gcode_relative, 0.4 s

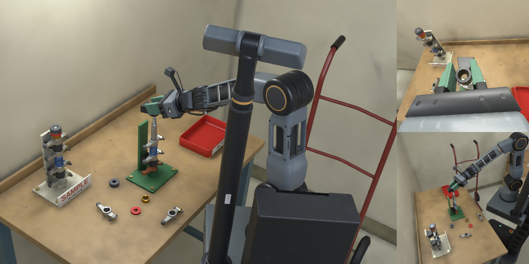R 375 385 299, 33 84 -43, 93 -36 -1, 31. Base. Camera -984 293 1202, 81 -4 -59, 2 -100 8

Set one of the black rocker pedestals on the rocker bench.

G91 G1 X-43.8 Y22.1 Z-39.5 A0.3 B0.0 C4.7 S0.9
